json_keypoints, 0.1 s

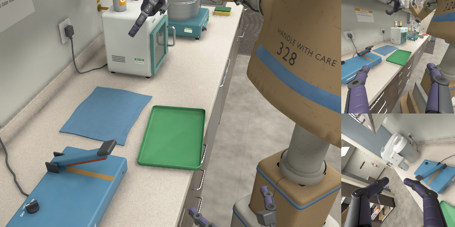R 357 -327 423, 76 59 -27, 18 -60 -78, 32, tips 0 -29 145, 0 20 145. L 377 115 241, -23 -95 -20, -97 22 7, 126, tips 0 75 146, 0 -74 147. Camera 671 411 765, -39 -69 -61, -87 49 0
{"right": {"points": [266.3, -397.9, 455.9, 352.6, -311.4, 443.3, 362.2, -342.6, 402.5], "thumb": [0.0, -28.8, 145.1], "index": [0.0, 20.1, 144.9]}, "left": {"points": [404.2, 229.4, 264.9, 305.8, 131.0, 245.7, 448.1, 99.1, 236.1], "thumb": [0.0, 74.6, 146.0], "index": [0.0, -74.1, 146.5]}}

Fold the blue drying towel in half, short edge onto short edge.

{"right": {"points": [276.5, -394.8, 447.5, 367.4, -312.6, 442.2, 368.1, -332.0, 395.4], "thumb": [0.0, -26.8, 146.1], "index": [0.0, 26.1, 146.9]}, "left": {"points": [404.8, 229.2, 265.5, 306.4, 130.8, 246.3, 448.7, 98.9, 236.8]}}
